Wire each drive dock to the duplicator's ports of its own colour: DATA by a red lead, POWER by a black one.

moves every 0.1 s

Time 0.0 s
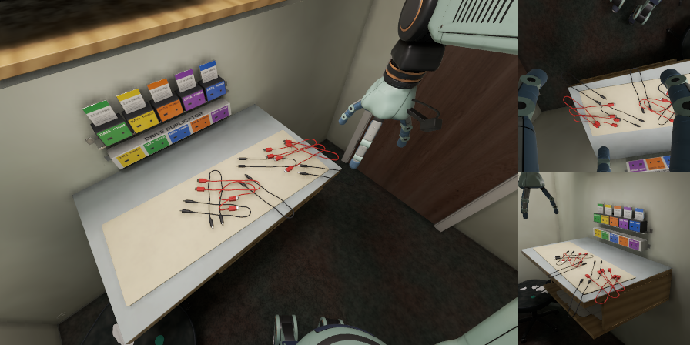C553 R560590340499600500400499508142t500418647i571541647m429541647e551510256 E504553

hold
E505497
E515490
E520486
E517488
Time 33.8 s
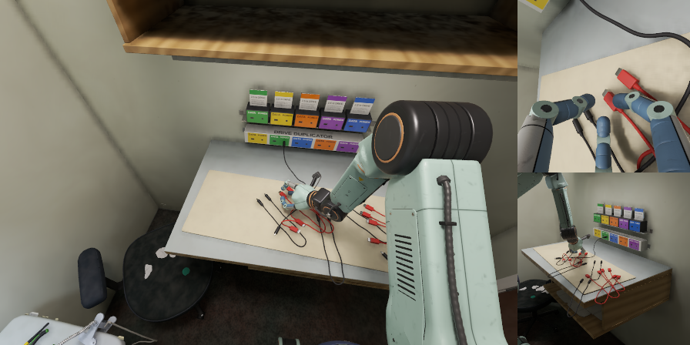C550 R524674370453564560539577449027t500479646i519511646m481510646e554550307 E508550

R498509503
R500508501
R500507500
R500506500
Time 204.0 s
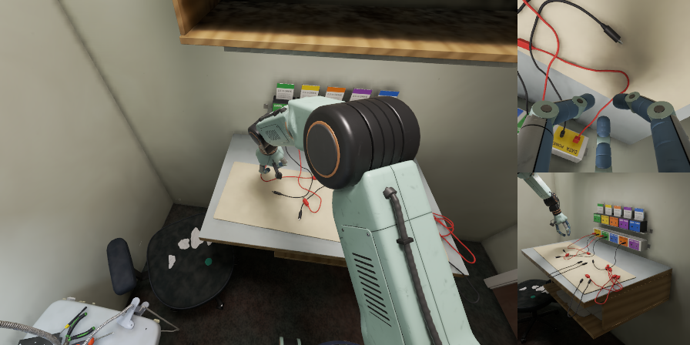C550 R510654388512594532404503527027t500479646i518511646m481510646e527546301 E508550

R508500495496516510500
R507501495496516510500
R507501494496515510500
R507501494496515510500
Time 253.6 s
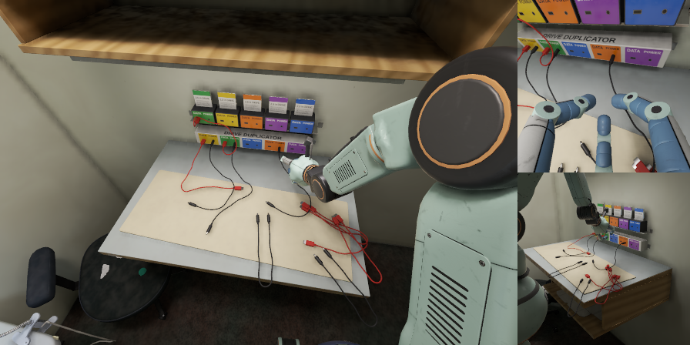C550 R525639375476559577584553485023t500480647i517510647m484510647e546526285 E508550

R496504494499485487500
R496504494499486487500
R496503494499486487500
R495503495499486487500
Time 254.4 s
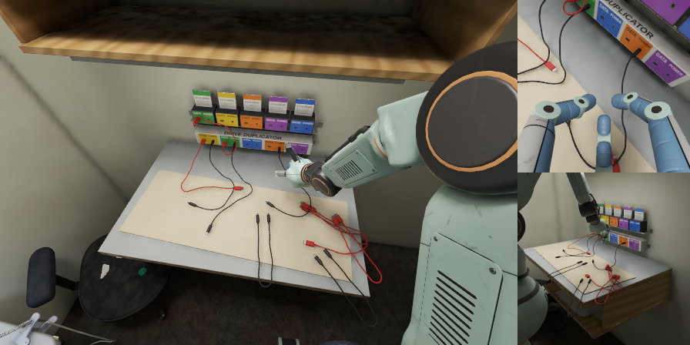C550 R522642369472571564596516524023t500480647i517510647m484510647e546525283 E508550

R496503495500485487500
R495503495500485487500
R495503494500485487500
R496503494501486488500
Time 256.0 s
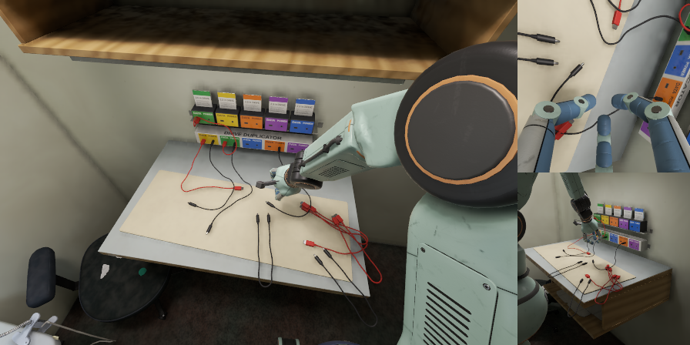C550 R515648360484586548529458586023t500480647i517510647m484510647e540524281 E508550

R495504494501485488500
R496504495500485488500
R496503495500485488500
R496503495500485488500
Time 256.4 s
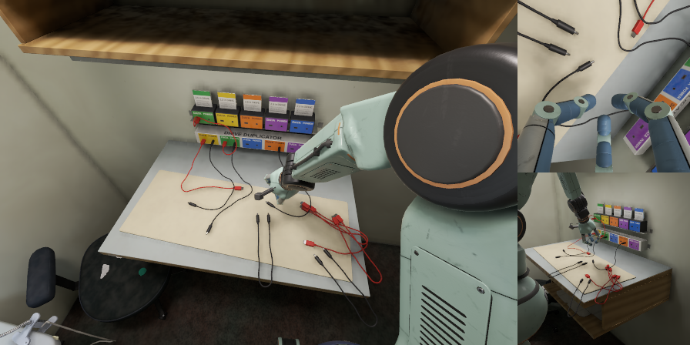C550 R513649358489588546501454589023t500480647i517510647m484510647e537524280 E508550

R496503495499485488500
R496503495499485489500
R496503494499485489500
R496503495500485489500
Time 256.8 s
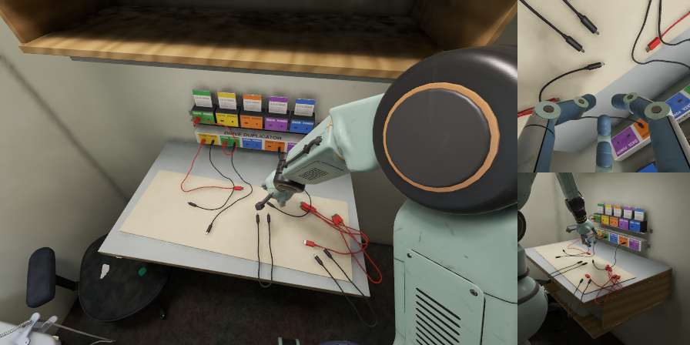C550 R512650355494590543474457586023t500480647i517510647m484510647e535524280 E508550

R495503495500485489500
R496503495500485489500
R496503495500485488500
R496503495501485488500
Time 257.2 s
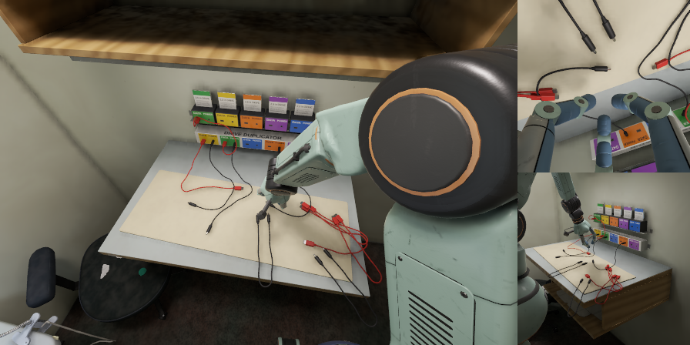C550 R510652353500590543448464577023t500480647i517510647m484510647e532525280 E508550

R496503495501485489500
R496503495500485489500
R496503495500485488500
R496503495501485488500
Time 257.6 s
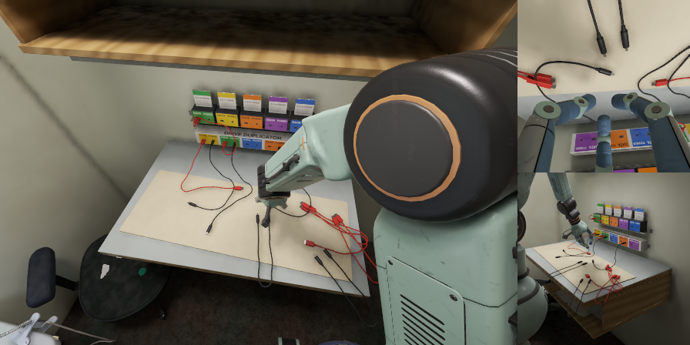C550 R509653351505590544429473565023t500480647i517510647m484510647e529525280 E508550

R496503495501485489500
R496504494500485489500
R496504495500486489500
R497503495501485488500
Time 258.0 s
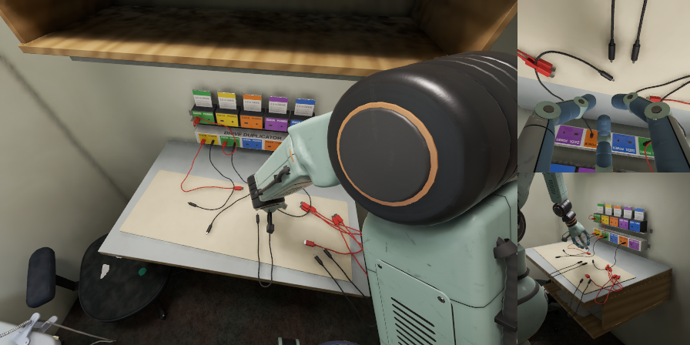C550 R507654349511588546411488544023t500480647i517510647m484510647e526526280 E508550

R496503495501485489500
R496503495501485489500
R496504495501485488500
R496504495500485488500
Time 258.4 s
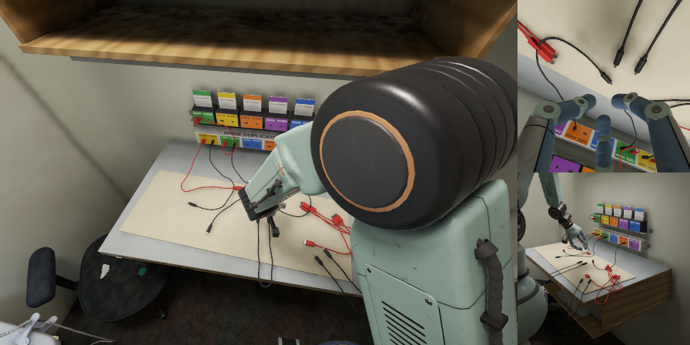C550 R506656347515585550403504523023t500480647i517510647m484510647e523527280 E508550

R496504495500485489500
R497504495501485489500
R497504495501486489500
R496504495501486489500
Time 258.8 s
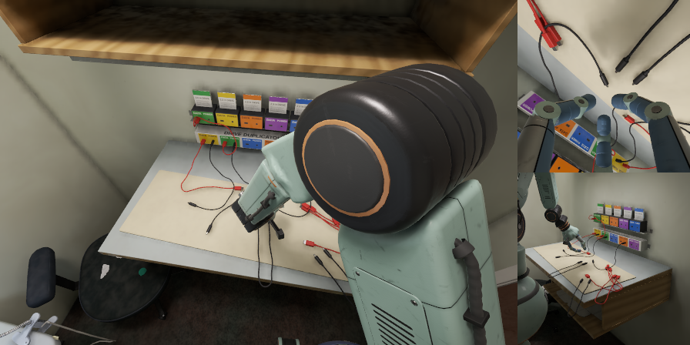C550 R504657345517582554402520501023t500480647i517510647m484510647e520529281 E508550

R497504495501485489500
R497504495501485488500
R497504495501485488500
R497505495501485489500
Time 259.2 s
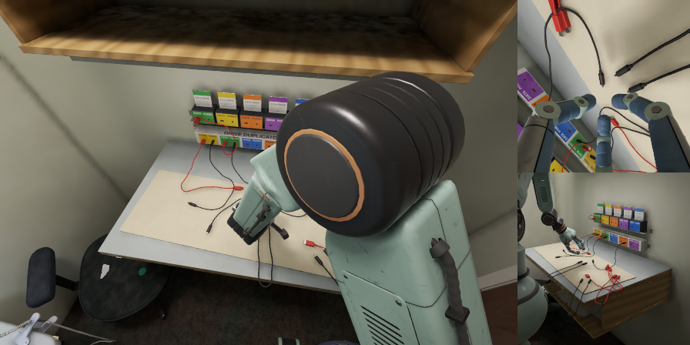C550 R503659343518578560409537479023t500480647i517510647m484510647e517530281 E508550

R497505495501485489500
R496505495501485489500
R497504495501485489500
R497505495501485489500
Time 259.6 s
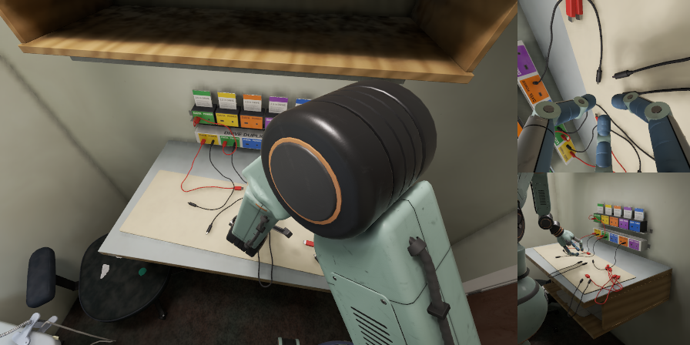C550 R501661341517574565424551461023t500480647i517510647m484510647e514532282 E508550

R497505495501485489500
R497505495502485489500
R497505496502486490500
R498504497501491494500
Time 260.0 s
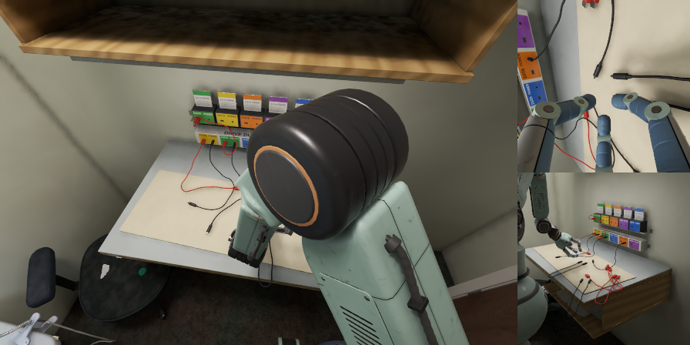C550 R500663339514571569443563447023t500480647i517510647m484510647e511535283 E508550

R500501499
hold
hold
R499502498500493496500
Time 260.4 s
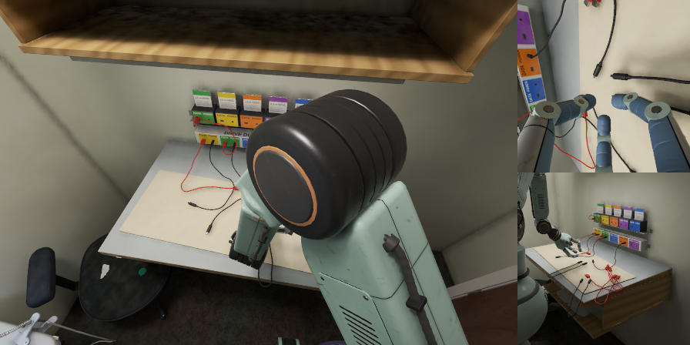C550 R500663339513571570444563446023t500480647i517510647m484510647e510535283 E508550

R497505496501487491500
R497506495502485489500
R497506495502485489500
R498507495502484490500
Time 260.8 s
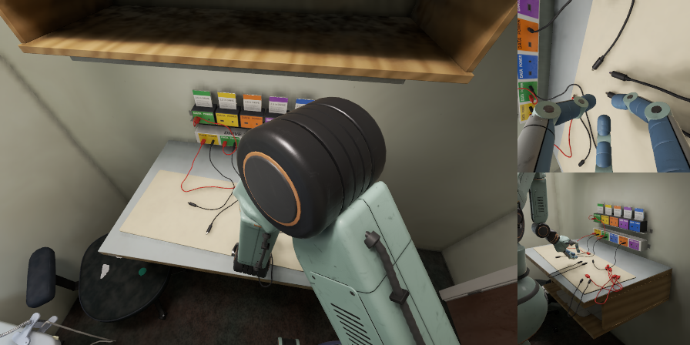C550 R499665337508567574469572438023t500480647i517510647m484510647e508537284 E508550

R497507496502484490500
R498507495502484490500
R497507495502484491500
R496509494501487492500
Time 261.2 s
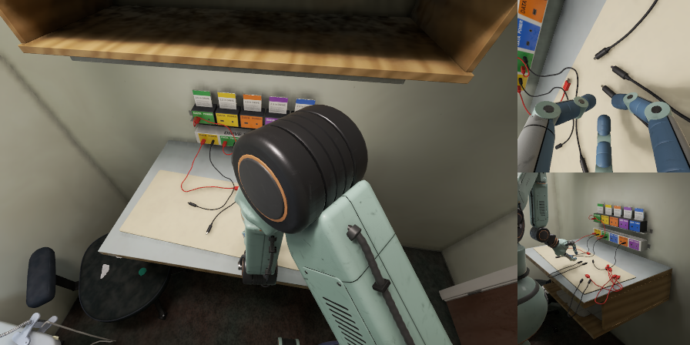C550 R497669335499565576495576435023t500480647i517510647m484510647e506541287 E508550

R496510493501490494500
R497507495501494497500
hold
hold
hold
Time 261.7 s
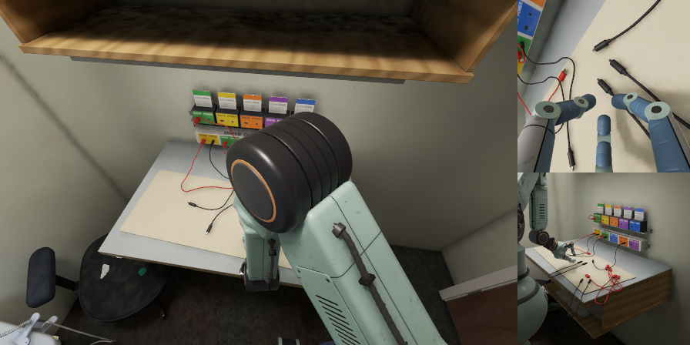C550 R496671333497564577503577436023t500480647i517510647m484510647e504544288 E508550

R500502511
R500505520
R501507522500501500500
R501508520
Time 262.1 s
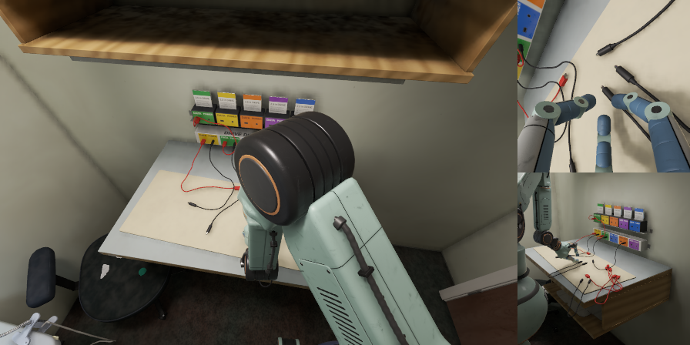C550 R496673340497564577502577436023t500480647i517510647m484510647e506546291 E508550

R501509514
R500509509
R500509504
R500508501
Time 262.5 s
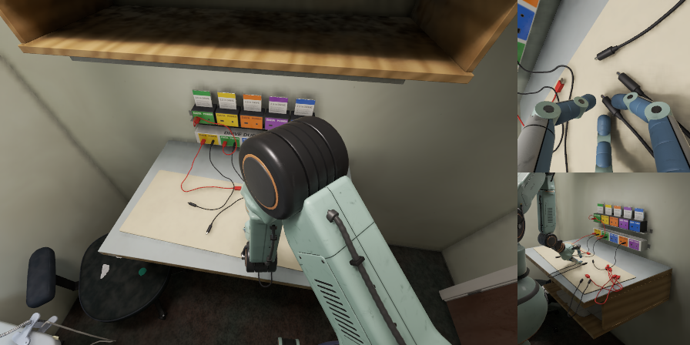C550 R496677344497564577502577436023t500480647i517510647m484510647e507550295 E508550

R500507500
R500506500
Ri500501500
hold
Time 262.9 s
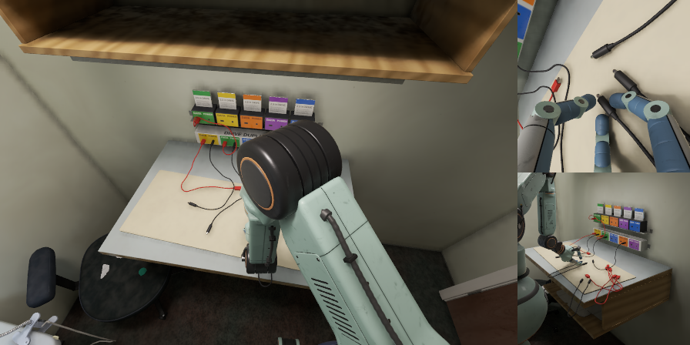C550 R496678345497564577502577436021t500480647i517507646m484507646e506552296 E508550

Ri499504501
Rm499504501
Ri499505501m499505501
Ri485494497m514494497
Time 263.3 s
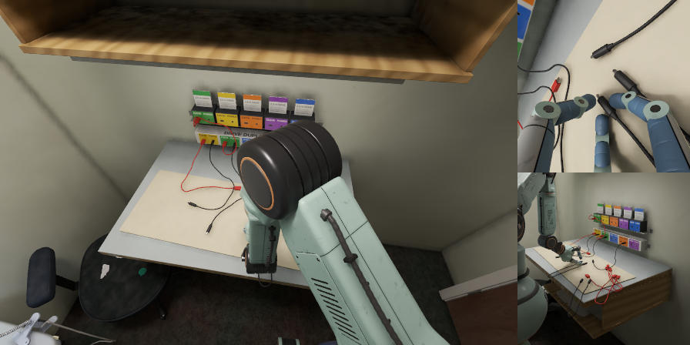C550 R496678344497564577502577436021t500480647i517507646m484507646e506552296 E508550

Ri481491491m519491491
Ri485493492m516492492
Ri488498494m513498494
Ri489501495m512501495
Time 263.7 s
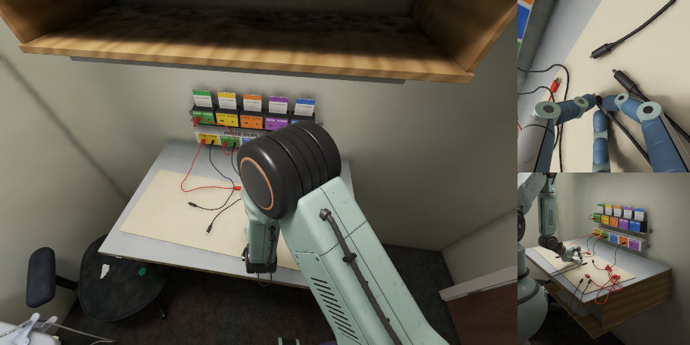C550 R496679345497564577502577436012t500481647i511501644m489501644e506552296 E508550

hold
hold
hold
hold
hold
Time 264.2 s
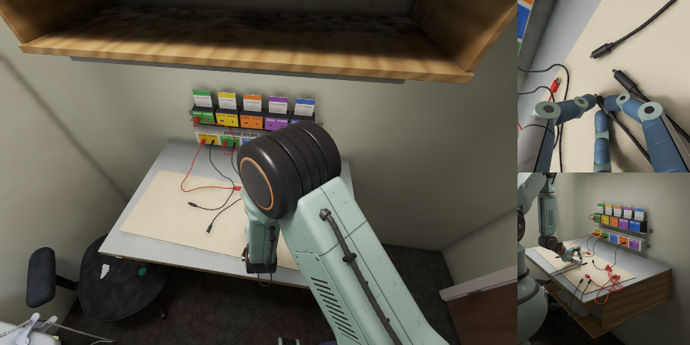C550 R496679345497564577502577436012t500481647i511503645m490503645e506552296 E508550

R500498500
R500496500
R500493500
R500489500
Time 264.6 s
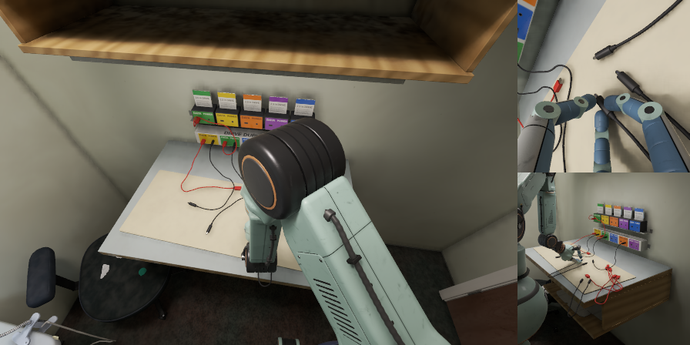C550 R496677344497564577502577436012t500481647i511503645m490503645e507551295 E508550

R500485500
R500483500
R500483500
R500484500
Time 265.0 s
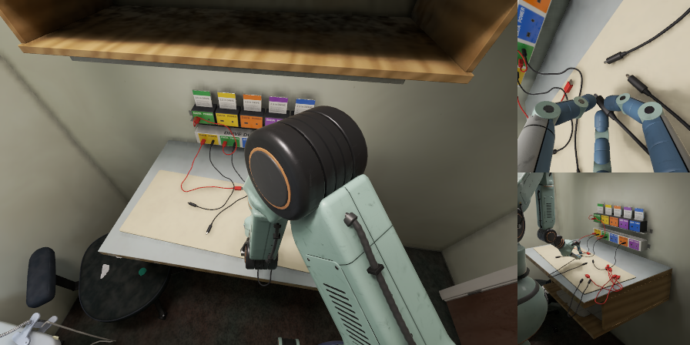C550 R496670344497564577502577436012t500481647i512503645m490503645e509544292 E508550

R500490501
hold
R500500500
hold
Ri488497495m511497495
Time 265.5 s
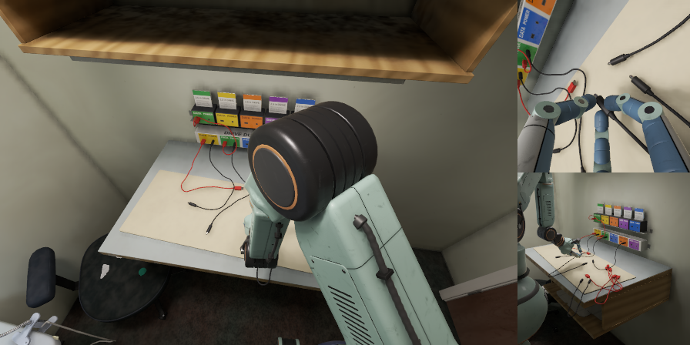C550 R496668344497564577502577436012t500481647i512503645m490503645e510542290 E508550

Ri479493486m521492486
hold
Ri480495487m520495487
Ri480498489
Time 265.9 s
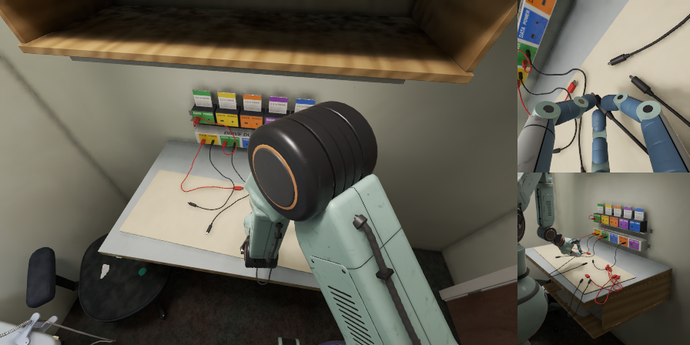C550 R496668344497564577502577436011t500481647i511499643m490499643e510542290 E508550

Ri481499489m519498489
hold
hold
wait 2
R499489511500501500500
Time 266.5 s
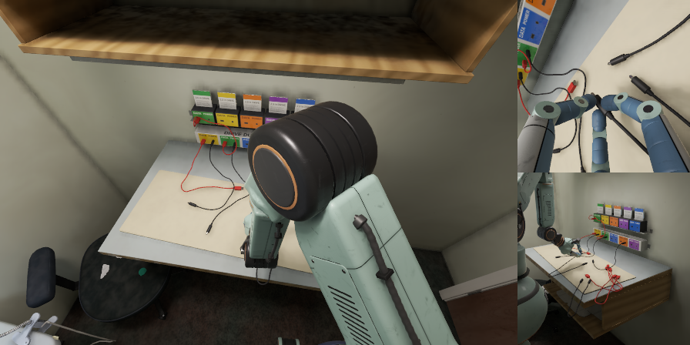C550 R496668344497564577502577436011t500481647i511499643m490499643e510542290 E508550

R497479524499503500500
R496478535499504500500
R495484542499504500500
R495491546499505500500
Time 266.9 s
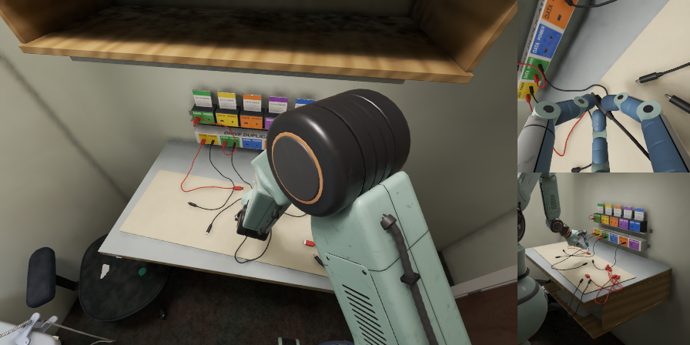C550 R495659361502565576498576435011t500481647i511499643m490499643e515538289 E508550

R495496548499505500500
R495499548498505500500
R495500547499505500500
R495500547499505500500
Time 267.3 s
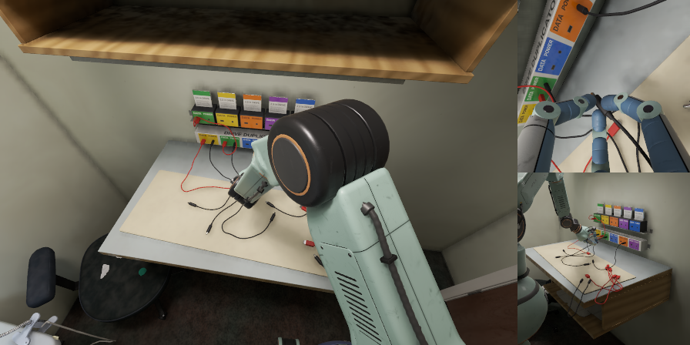C550 R493659382508567574493574433011t500481647i511499643m490499643e515544295 E508550

R495500547499505500500
R496501547499504500500
R499502547499504500500
R501503544500504500500
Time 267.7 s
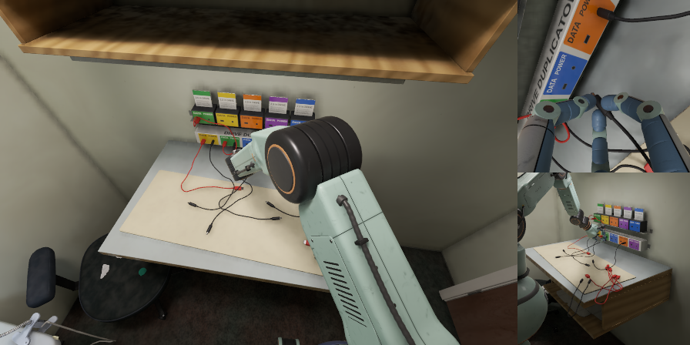C550 R492660400512569572489572432011t500481647i511499643m490499643e515555302 E508550

R503505539500503500500
R504506532
R504505525
R503502514
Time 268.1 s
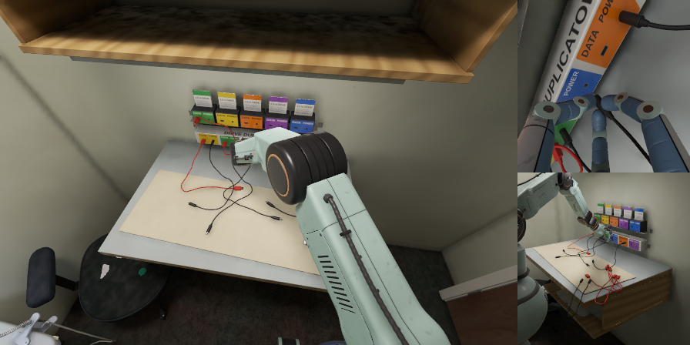C550 R493662415514569571487572432011t500481647i511499643m490499643e515566308 E508550

hold
hold
hold
R500501503
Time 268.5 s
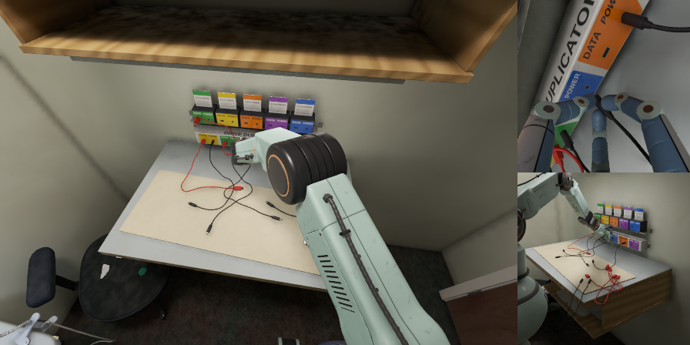C550 R493662415514569571487572432011t500481647i511499643m490499643e516566309 E508550

R501501506500501499500
R501501506
R501500505
R501499504
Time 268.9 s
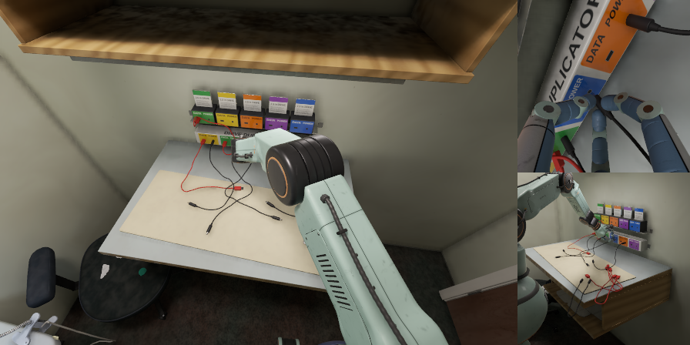C550 R494662418515569571487572432011t500481647i511499643m490499643e516569310 E508550

R500499504
R500500503
R501501503
R501500503
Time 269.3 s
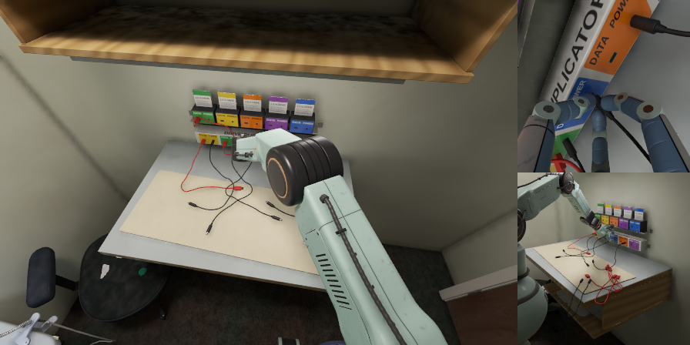C550 R494662419515569571487572432011t500481647i511499643m490499643e516570310 E508550

R501500503
R501500504
R501500504
R501500504
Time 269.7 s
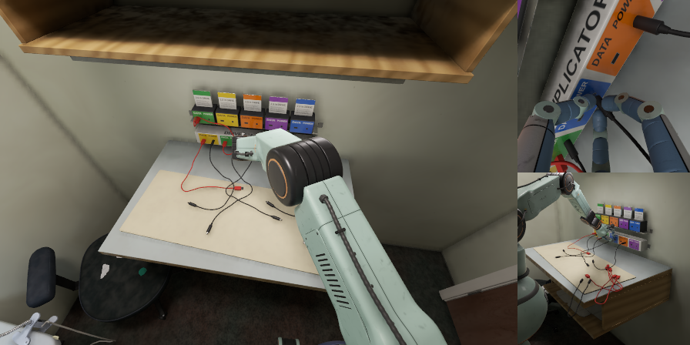C550 R494662420515569571487572432011t500481647i511500643m490500643e516570311 E508550

R502500505
hold
hold
hold
R502502503504500499500
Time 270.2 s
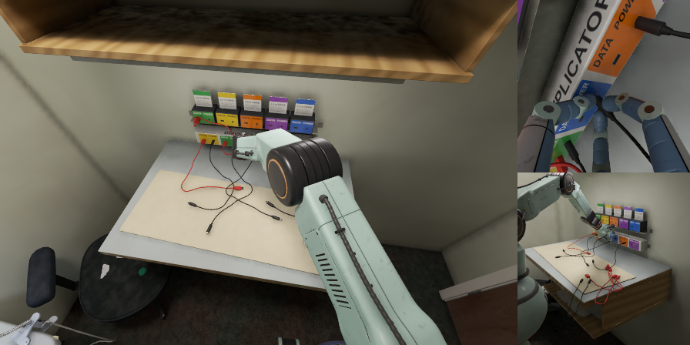C550 R494662421515569571487572432011t500481647i511501643m490501643e516571311 E508550

R502502503506500499500
R503500505498500500500
R503497506491501502500
R503499506498501501500
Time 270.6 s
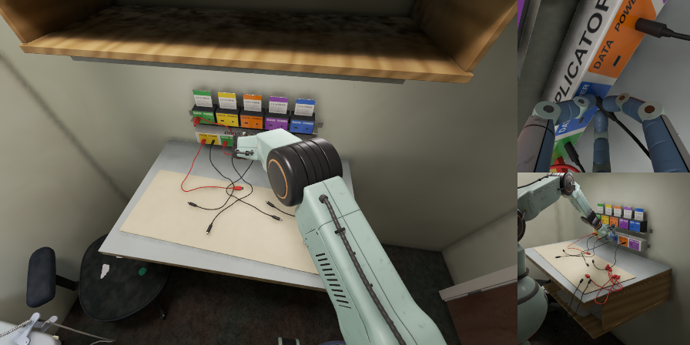C550 R495662421515571569486571431011t500481647i511501643m490501643e516571311 E508550

R502502505508500499500
R502501506503500499500
R502498508494500501500
R503499509496500501500
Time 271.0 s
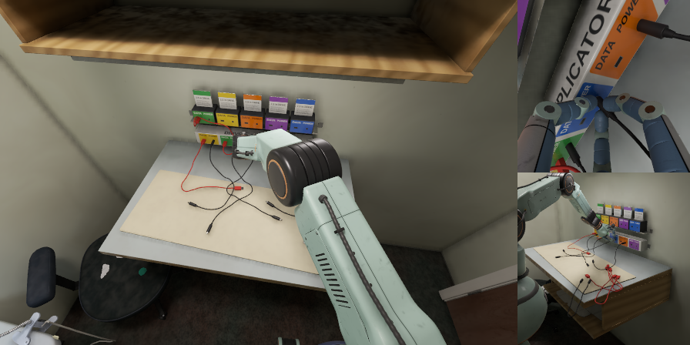C550 R495661422515570570487572431009t500483645i511502643m491502643e516572312 E508550

R502501507502500500500t500496502
Rt500492504
Rt500488504
R502501506
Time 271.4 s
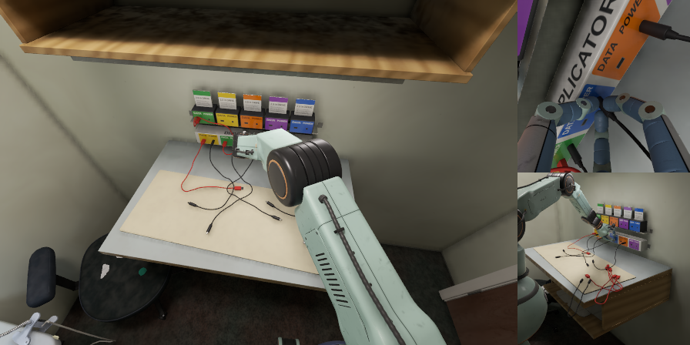C550 R495661422515569571487573433008t500485645i511501643m490502643e516572312 E508550

hold
Rt500494503
Rt500492504
Rt500489504
R501501503t500486505
R500501501t500483505
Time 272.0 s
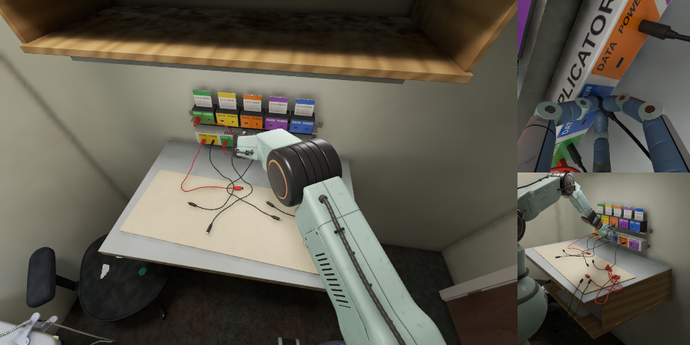C550 R495661422515569571487573433009t500484645i511501643m490501643e516572311 E508550

R500500500t500481505
R500500499
hold
hold
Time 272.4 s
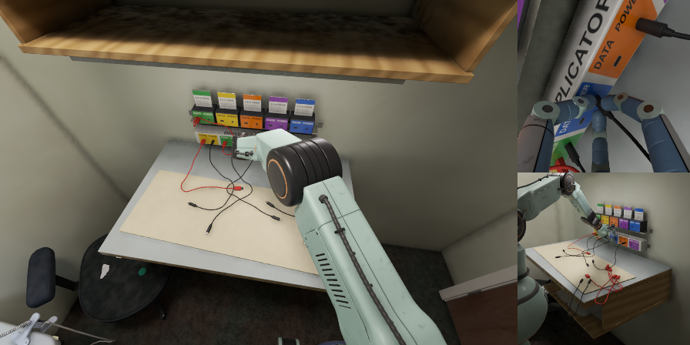C550 R495662421515569571487573433011t500481646i511499642m490499643e516571311 E508550

R501498503
R501498505
R501498505
hold
hold
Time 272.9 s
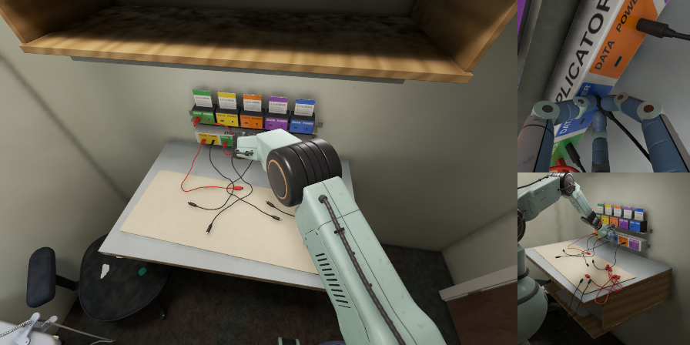C550 R495662421515569571487573433010t500482645i511499642m490499643e516572311 E508550

Rt500500502i510506499m490506499
hold
Rt500499502i510505498m490505498
R501501502499500500500t500495503i510505499m488506501
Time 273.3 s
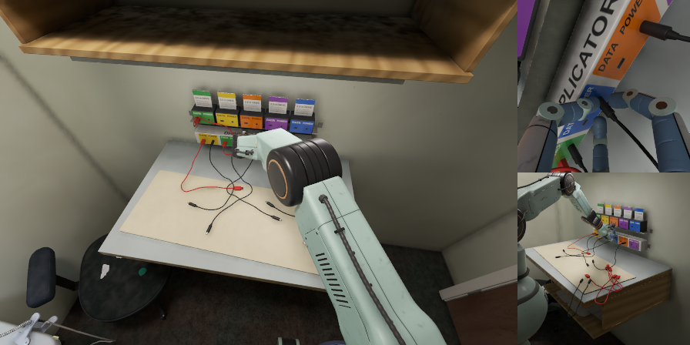C550 R495661422515569571487573433020t500486645i520504641m481505641e516572311 E508550

Rt500490504i504502501m494503502
Rt500486504i501500501m498501502
Rt500483504
Rt500480503
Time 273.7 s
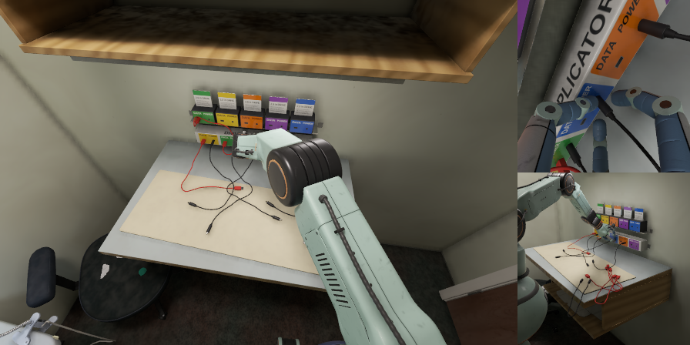C550 R495662422515569571487572432027t500483646i523505641m477507643e516572311 E508550

Rt500479503
Rt500479504
Rt500480506
Rt500482508i499500501
R501497504t500500502i500508505m502505503
